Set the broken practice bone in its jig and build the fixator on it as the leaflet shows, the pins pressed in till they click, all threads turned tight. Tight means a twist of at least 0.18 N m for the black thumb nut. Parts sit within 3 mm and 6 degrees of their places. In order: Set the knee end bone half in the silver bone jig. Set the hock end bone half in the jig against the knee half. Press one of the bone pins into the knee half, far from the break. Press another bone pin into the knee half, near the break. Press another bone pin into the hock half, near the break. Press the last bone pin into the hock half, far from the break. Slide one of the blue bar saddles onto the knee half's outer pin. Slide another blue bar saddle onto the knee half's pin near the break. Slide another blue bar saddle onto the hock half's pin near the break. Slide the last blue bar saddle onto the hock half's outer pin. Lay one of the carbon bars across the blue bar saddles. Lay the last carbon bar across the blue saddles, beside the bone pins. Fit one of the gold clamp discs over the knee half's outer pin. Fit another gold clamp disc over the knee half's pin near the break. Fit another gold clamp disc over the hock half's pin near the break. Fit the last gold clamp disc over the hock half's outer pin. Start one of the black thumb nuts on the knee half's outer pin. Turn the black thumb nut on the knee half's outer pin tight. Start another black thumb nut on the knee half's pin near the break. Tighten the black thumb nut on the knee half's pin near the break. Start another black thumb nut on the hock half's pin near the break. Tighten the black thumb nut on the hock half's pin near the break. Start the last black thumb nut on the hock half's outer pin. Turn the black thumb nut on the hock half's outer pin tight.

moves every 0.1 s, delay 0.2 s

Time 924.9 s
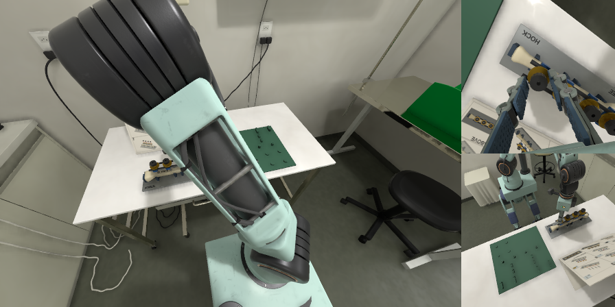C550 R457630359502600501472501404036e484513290

R500500500499448500500
R500500500499449500500
R500500500499448500500
R500500500499448499500
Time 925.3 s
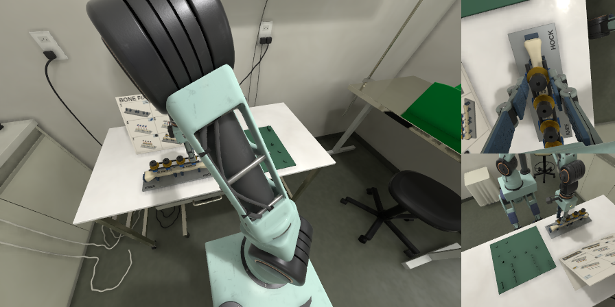C550 R457630360501600501557500418036e490512294

R500499500499448499500
R500500500498448500500
R500500500498448500500
R500500500499449500500e506499505
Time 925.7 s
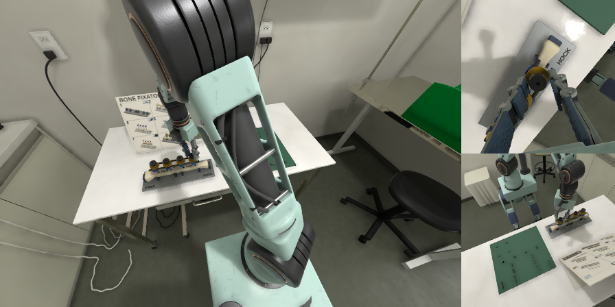C550 R457630360501600501596499473036e494511297

R500500500499448500500
R500501500499448500500
R500501500499449500500
R500500500499448500500
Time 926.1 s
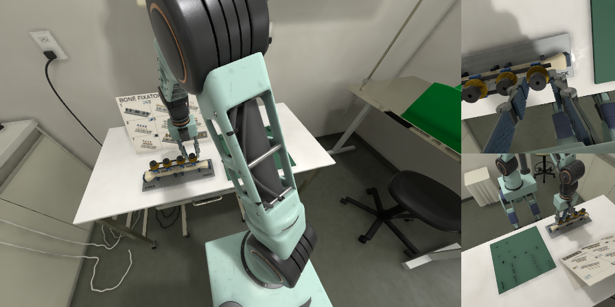C550 R457630360501600500588499548036e497511300

R500499500499448499500
R500500500500448500500
R500500500499448500500
R501500500499448500500
